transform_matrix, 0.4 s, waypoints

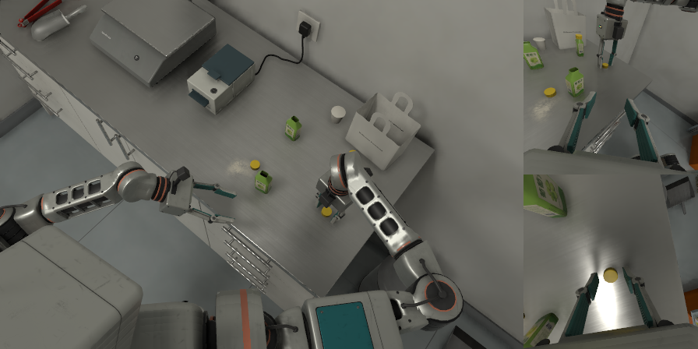R 417 -543 22, 0 0 -100, -82 -58 -1, 54. L 417 -256 103, -12 -87 -49, -99 14 0, 64. Camera -13 -268 1175, 44 -7 -90, -9 -100 4
right matrix: 0.577 -0.816 0.004 0.417 -0.816 -0.577 0.004 -0.543 -0.001 -0.006 -1.000 0.022; gripper: 0.054
left matrix: -0.064 -0.991 -0.120 0.417 -0.482 0.136 -0.865 -0.256 0.874 0.002 -0.487 0.103; gripper: 0.064

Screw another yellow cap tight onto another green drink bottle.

right matrix: 0.578 -0.816 0.005 0.417 -0.816 -0.578 0.004 -0.543 0.000 -0.006 -1.000 0.022; gripper: 0.019
left matrix: -0.066 -0.991 -0.118 0.417 -0.479 0.135 -0.867 -0.255 0.875 -0.001 -0.483 0.103
